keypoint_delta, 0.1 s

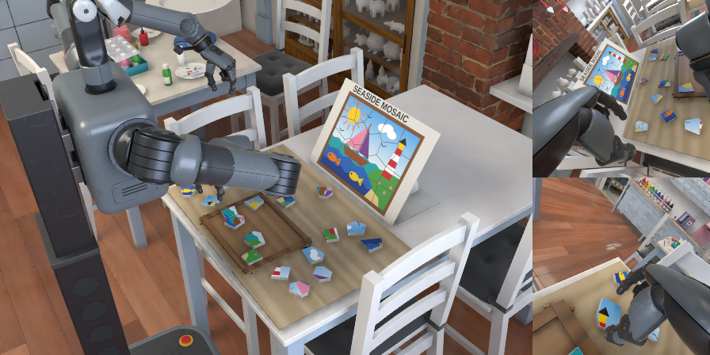R -232 1117 1454, -2 100 1, -79 -3 62, 36, tips 17 11 124, 27 82 125, 6 44 75, -13 40 66. L -184 885 1684, 0 100 0, -96 0 29, 26, tips 17 -17 124, 26 -75 125, 6 -43 75, -13 -40 66. Base. Camera 1903, -3 59 80, 100 6 0

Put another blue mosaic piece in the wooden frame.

R500511502505500495499501502t500500500i500499500m500500500r500500500 L500500500496500501504500499t500500500i500501500m500500500r500500500 B500500500
